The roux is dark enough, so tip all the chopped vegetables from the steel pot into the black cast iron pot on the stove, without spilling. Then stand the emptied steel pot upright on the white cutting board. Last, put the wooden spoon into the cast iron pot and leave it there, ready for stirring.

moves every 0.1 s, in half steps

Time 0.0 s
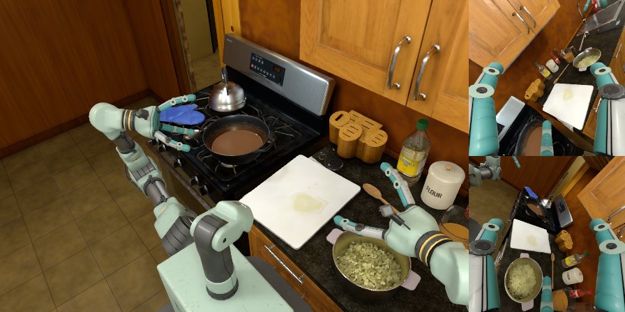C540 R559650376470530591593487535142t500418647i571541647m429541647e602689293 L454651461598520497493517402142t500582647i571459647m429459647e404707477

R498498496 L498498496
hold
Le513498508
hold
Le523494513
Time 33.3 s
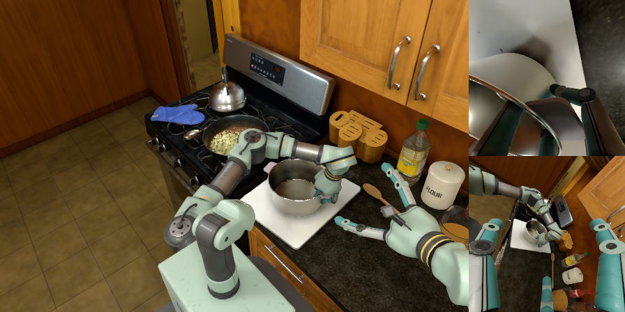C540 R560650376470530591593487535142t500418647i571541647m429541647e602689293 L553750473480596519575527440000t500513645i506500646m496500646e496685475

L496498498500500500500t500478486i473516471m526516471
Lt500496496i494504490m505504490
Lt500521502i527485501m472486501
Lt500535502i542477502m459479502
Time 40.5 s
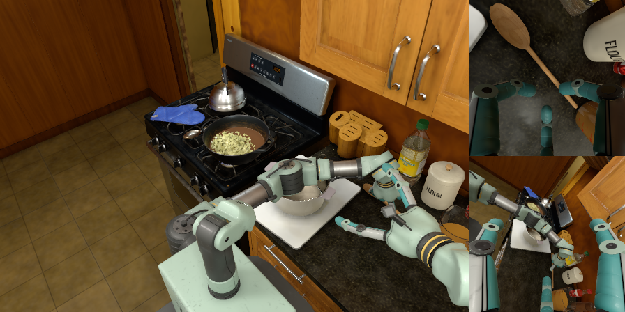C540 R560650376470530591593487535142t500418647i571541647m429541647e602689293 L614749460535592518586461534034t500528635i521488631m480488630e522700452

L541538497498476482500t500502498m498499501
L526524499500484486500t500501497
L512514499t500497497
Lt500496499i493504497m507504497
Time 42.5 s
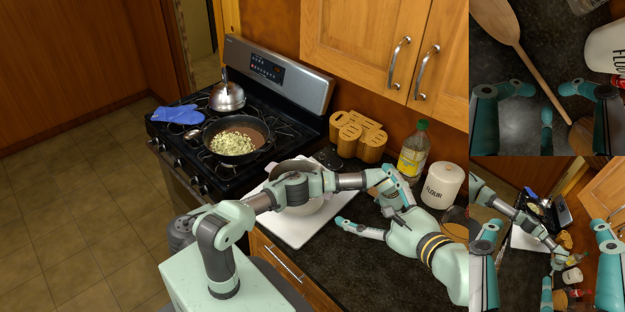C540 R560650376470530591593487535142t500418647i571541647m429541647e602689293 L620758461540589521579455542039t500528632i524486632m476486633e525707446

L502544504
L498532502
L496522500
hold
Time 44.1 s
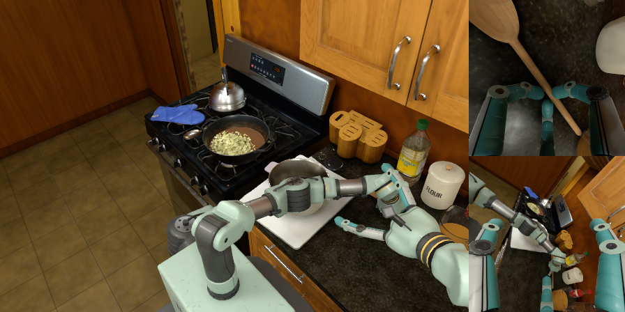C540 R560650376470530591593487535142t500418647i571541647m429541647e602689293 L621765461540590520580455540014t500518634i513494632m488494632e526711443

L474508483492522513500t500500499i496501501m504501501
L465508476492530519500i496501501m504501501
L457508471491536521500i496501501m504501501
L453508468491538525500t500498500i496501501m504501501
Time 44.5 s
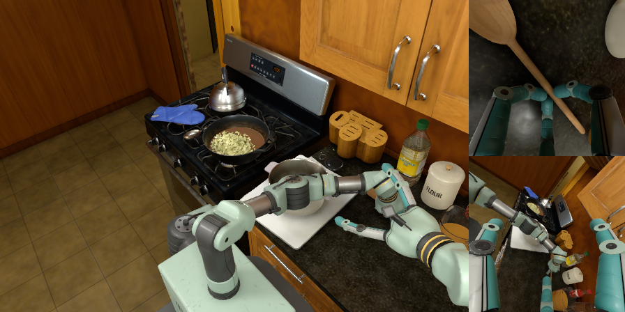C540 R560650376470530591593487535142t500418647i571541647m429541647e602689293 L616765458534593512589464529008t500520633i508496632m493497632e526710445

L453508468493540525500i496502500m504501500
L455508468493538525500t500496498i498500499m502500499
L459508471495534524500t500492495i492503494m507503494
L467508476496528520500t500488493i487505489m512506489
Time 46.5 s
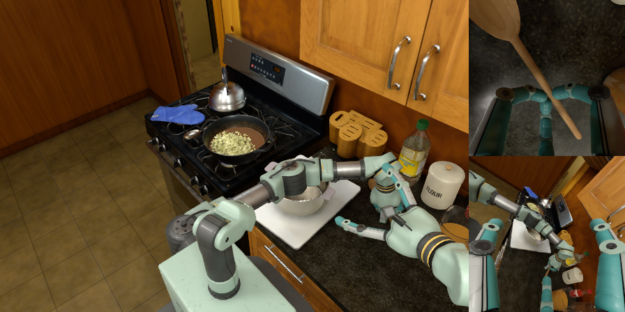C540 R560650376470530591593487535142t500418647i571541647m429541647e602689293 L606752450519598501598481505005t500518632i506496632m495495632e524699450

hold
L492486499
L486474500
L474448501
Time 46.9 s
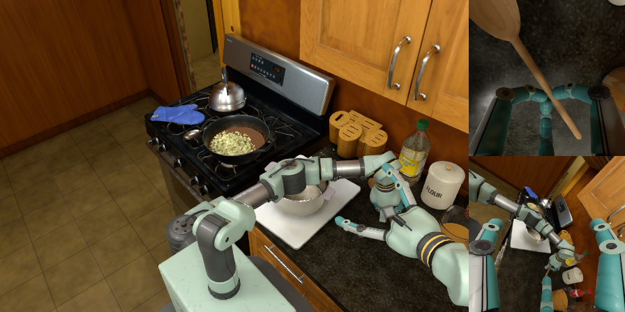C540 R560650376470530591593487535142t500418647i571541647m429541647e602689293 L605750450519598501598481505005t500518632i506496632m495495632e523698450

L462426501
L449402504
L439390507
L425390517498498500500
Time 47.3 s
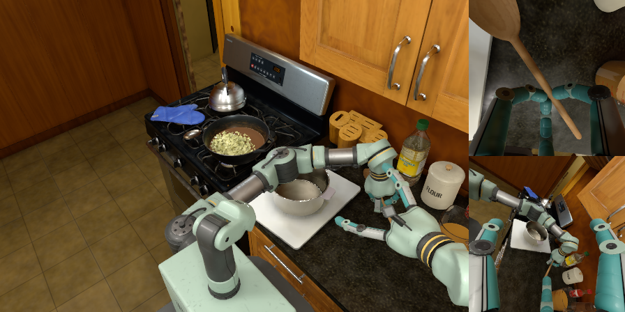C540 R560650376470530591593487535142t500418647i571541647m429541647e602689293 L598737450519598501598481505005t500518632i506496632m495495632e518691456

L414400530496498500500
L399420548494498499500
L386436563492498499500
L376450574490496499500
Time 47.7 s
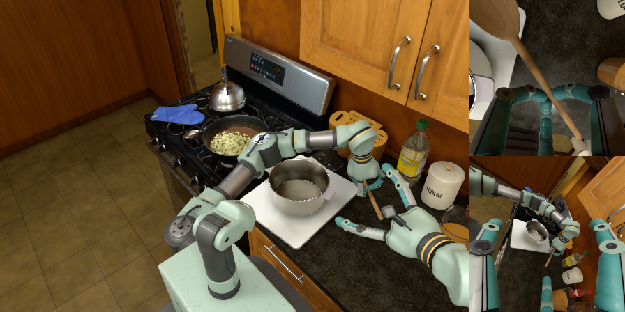C540 R560650376470530591593487535142t500418647i571541647m429541647e602689293 L584725457520598499598480506005t500518632i506496632m495495632e506684467

L369456581490496499500
L367460583490496499500
L365462584490496499500e380500562
L365462582490496499500
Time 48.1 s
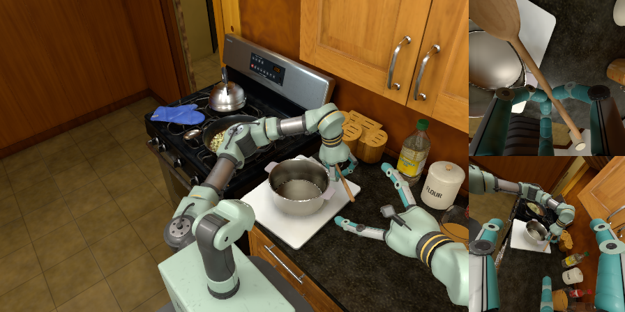C540 R560650376470530591593487535142t500418647i571541647m429541647e602689293 L564719470521598494597480510005t500518632i506496632m495495632e487682479

L367462583490496499500
L367464583490496499500
L369466585490494499500
L369474585488494499500
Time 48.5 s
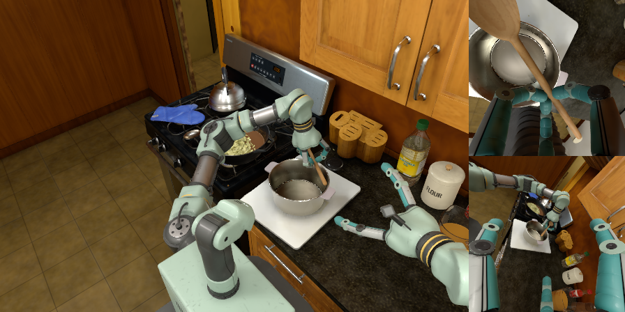C540 R559650376470530591593487535142t500418647i571541647m429541647e602689293 L545714482522597490597479513005t500518632i506496632m495495632e468682486

L369484587486494498500
L370500589484494498500
L372514591482492498500
L372526591480492496500
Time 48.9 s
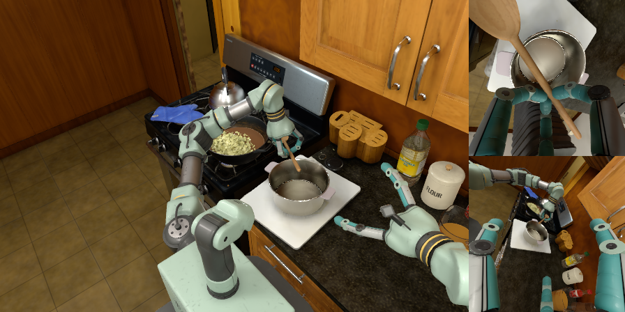C540 R559650376470530591593487535142t500418647i571541647m429541647e602689293 L526714496524596482596479518005t500518632i506496632m495495632e450683488

L374532592480490496500
L374534592480490496500
L374534592480490498500
L376534592480490498500
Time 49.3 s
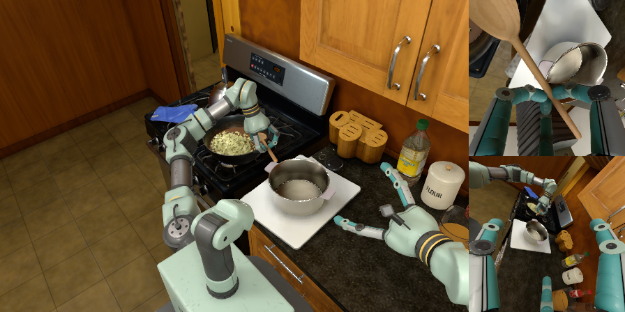C540 R559650376470530591593487535142t500418647i571541647m429541647e602689293 L507719510527593473595480525005t500518632i506495632m495495632e437686488

L378536590480490498500
L391540586484492496500
L406544577486492496500
L429552568
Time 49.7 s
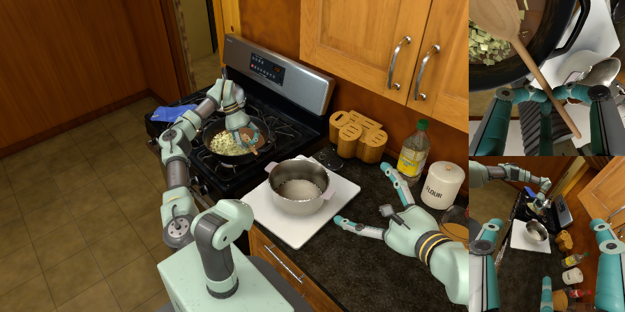C540 R559650376471530591593487535142t500418647i571541647m429541647e602689293 L491726523530589466593480532005t500518632i506495632m495495632e432687487

L451558557494496499500
L470558545
L484554536
L491546527
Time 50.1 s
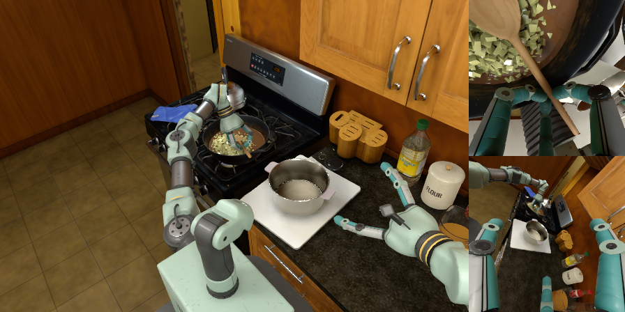C540 R559650376471530591593487535142t500418647i571541647m429541647e602689293 L486735531531588464592481533005t500518632i506496632m496495632e437689488

L491538521
L494530515
L495524511
L497516506
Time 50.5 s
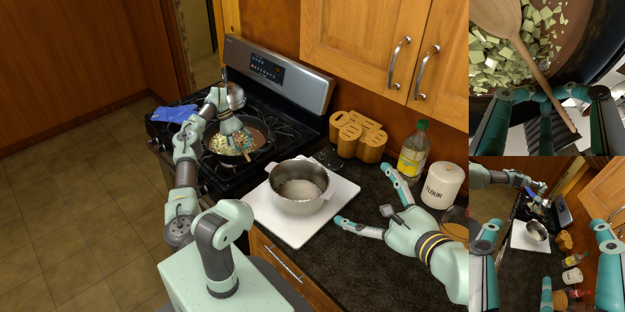C540 R559650376471530591593487535142t500418647i571541647m429541647e602689293 L486739534531588465592480533005t500517632i506496632m496495632e442691488

L498512504
hold
L496508500
hold
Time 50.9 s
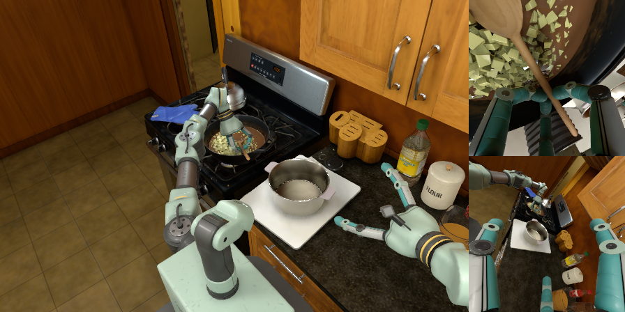C540 R559650376471530591593487535142t500418647i571541647m429541647e602689293 L486740535531588465592480533005t500518632i506496632m496495631e444692489

hold
hold
hold
hold
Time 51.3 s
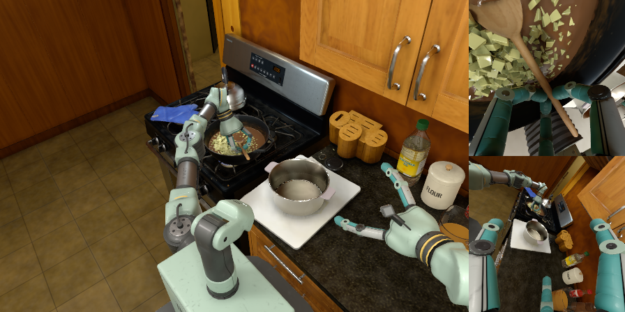C540 R559650376470530591593487535142t500418647i571541647m429541647e602689293 L485740535531588465592480533005t500518632i506496632m495495631e444692489

hold
hold
hold
hold
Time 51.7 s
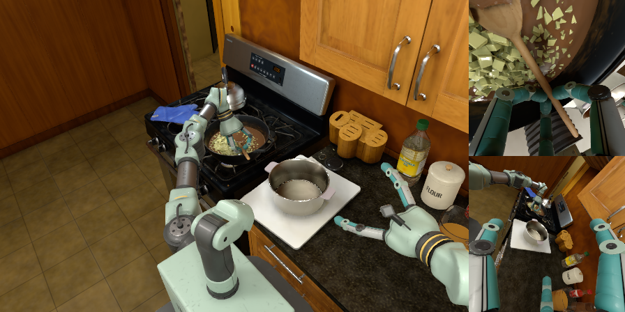C540 R559650376470530591593487535142t500418647i571541647m429541647e602689293 L485740535531588465592480533005t500518632i506496632m495495631e444692489

hold
hold
hold
hold
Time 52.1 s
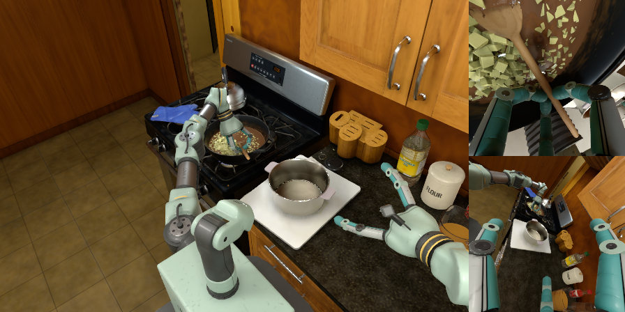C540 R559650376470530591593487535142t500418647i571541647m429541647e602689293 L485740535531588465592480533005t500518632i506496632m495495631e444692489

hold
hold
hold
hold
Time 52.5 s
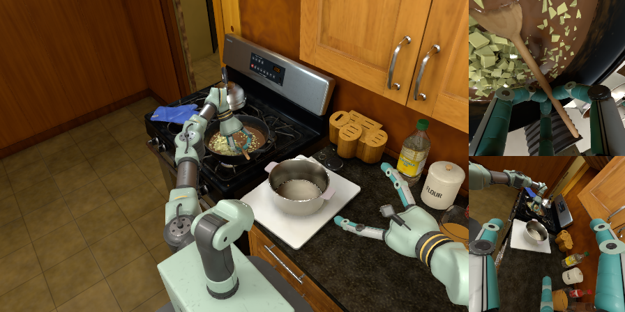C540 R559650376470530591593487535142t500418647i571541647m429541647e602689293 L485740535531588465592480533005t500518632i506496632m495495631e444692489

hold
hold
hold
hold
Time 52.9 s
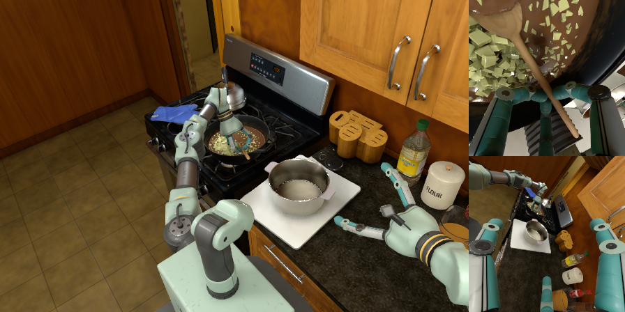C540 R559650376470530591593487535142t500418647i571541647m429541647e602689293 L485740535531588465592480533005t500517631i506496632m495495631e444692489

hold
hold
hold
hold
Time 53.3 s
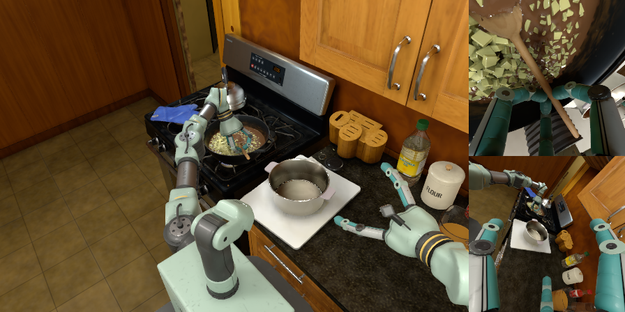C540 R559650376470530591593487535142t500418647i571541647m429541647e602689293 L485740535531588465592480533005t500517631i506496632m495495631e444692489

hold
hold
hold
hold
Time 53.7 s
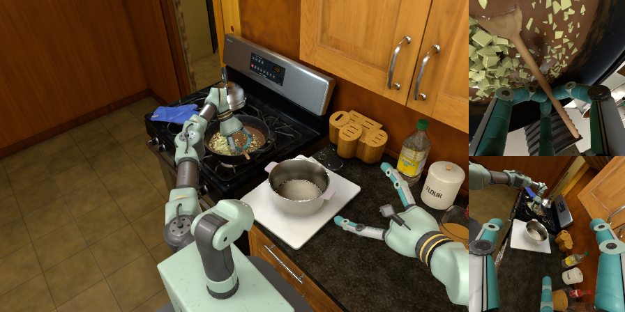C540 R559650376470530591593487535142t500418647i571541647m429541647e602689293 L485740535531588465592480533005t500517631i506496632m495495631e444692489

hold
hold
L498498496500500500500
hold
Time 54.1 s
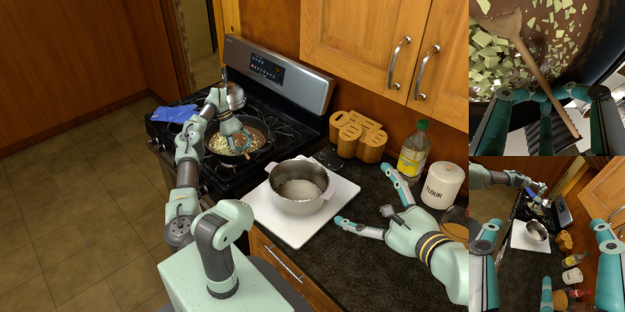C540 R559650376470530591593487535142t500418647i571541647m429541647e602689293 L485740535531588465592480533005t500517631i506496632m495495632e444692489

hold
hold
L498496496
hold
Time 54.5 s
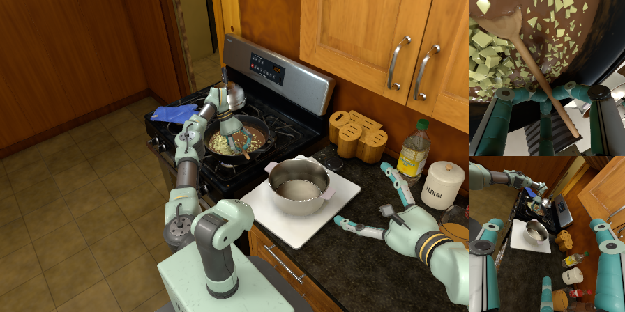C540 R559650376470530591593487535142t500418647i571541647m429541647e602689293 L485740535531588465592480533005t500517632i506496632m495495632e444692489

hold
Li488508489m511509489
Li489508489m510509489
Lt500495497i495504495m504505495
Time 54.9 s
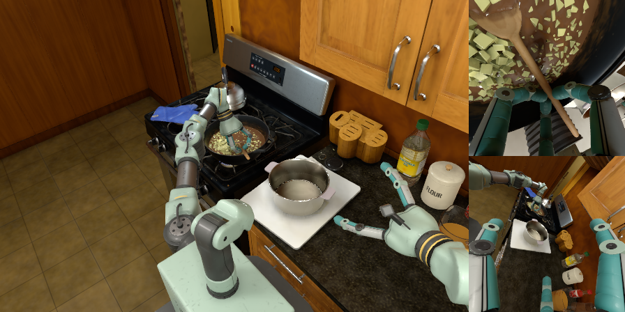C540 R559650376470530591593487535142t500418647i571541647m429541647e602689293 L485740535531588465592481533005t500517632i506496632m495495632e444692489

Lt500499500i502500500m498500500
Lt500502500i504499500m496499500
Lt500503500i505499500m495499500
Lt500504500i505498500m495498500
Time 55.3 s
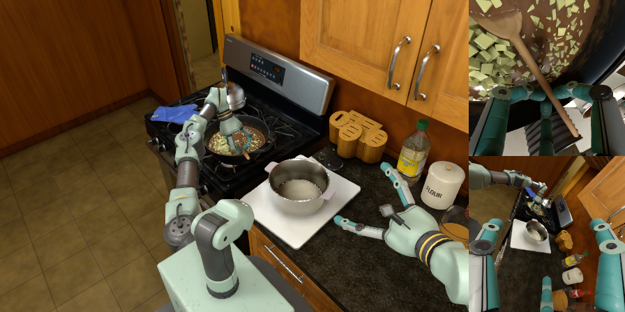C540 R559650376470530591593487535142t500418647i571541647m429541647e602689293 L485740535531588465592481533012t500520632i510495632m492494631e444692489

Lt500508500i511494500m489494500
Lt500509502i511494501m487494501
Lt500504501
Lt500498501
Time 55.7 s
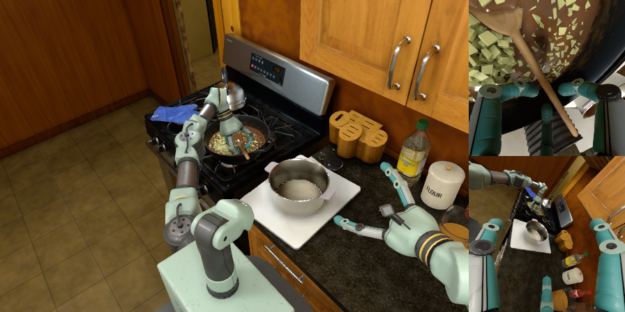C540 R559650376470530591593487535142t500418647i571541647m429541647e602689293 L485740535531588465592481533034t500527633i521489633m479489632e444692489

Lm498499500
Li500499500
hold
Lm501500501
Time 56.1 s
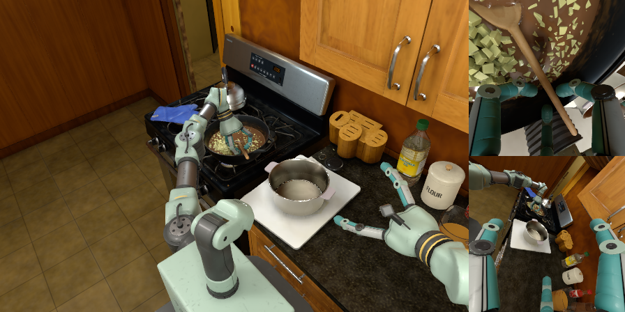C540 R559650376470530591593487535142t500418647i571541647m429541647e602689293 L485740535531588465592481533033t500524633i521488633m478488632e444692489

L501496494502500500500
L501488494m501500500
L501476494506500503500
L499460494510498503500
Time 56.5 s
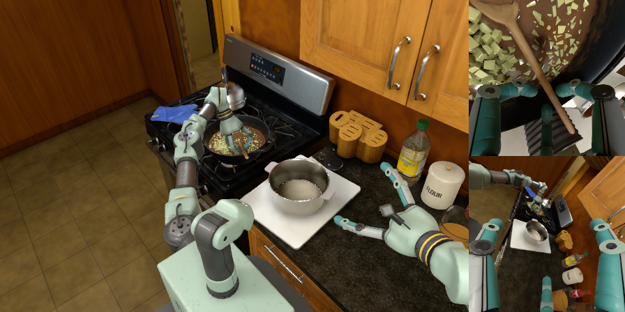C540 R559650376470530591593487535142t500418647i571541647m429541647e602689293 L485739535531589466592481533032t500524633i521488633m479488633e443691489

L495446491515496506500
L492430487523496507500
L488416480531494510500
L485408472539492513500
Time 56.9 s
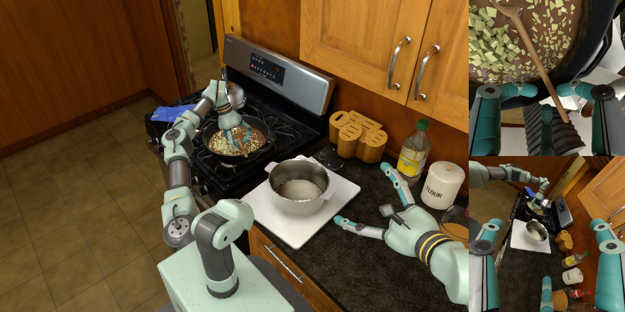C540 R559650376470530591593487535142t500418647i571541647m429541647e602689293 L484729534528593477593481533032t500524633i521488633m480488632e434688487

L481404457542490515500
L477408443544490515500
L472412430546490516500
L469416422546492516500
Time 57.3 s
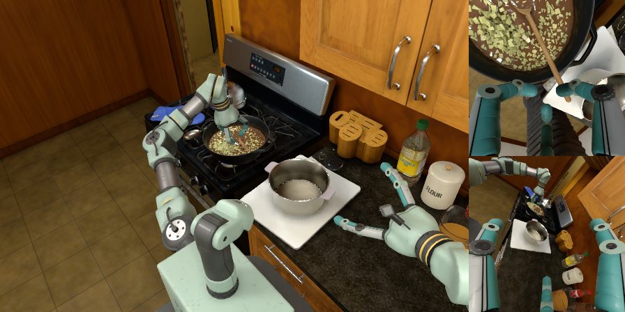C540 R559650376470530591593487535142t500418647i571541647m429541647e602689293 L480716527520598501592480533032t500524633i521488633m480488632e420685484

L466418415546490516500
L466420415544490515500
L468422418544490515500
L472432428539492515500
